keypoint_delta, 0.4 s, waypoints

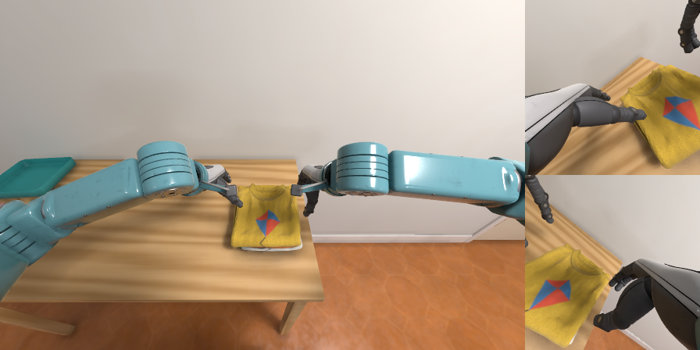R 107 372 306, -11 99 0, 0 0 100, 60, tips 15 9 124, 21 84 126, 4 84 125. L -102 372 306, 11 99 0, -1 0 -100, 73, tips 61 -30 120, 22 -115 120, 5 -121 123. Base. Head 0 43. Camera 530, 0 68 73, 100 0 0

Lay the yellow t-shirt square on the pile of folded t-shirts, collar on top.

Rt500500500i500500500m501500501 L500500500500500477500500523t456543503i499509504m500515502 B500500500
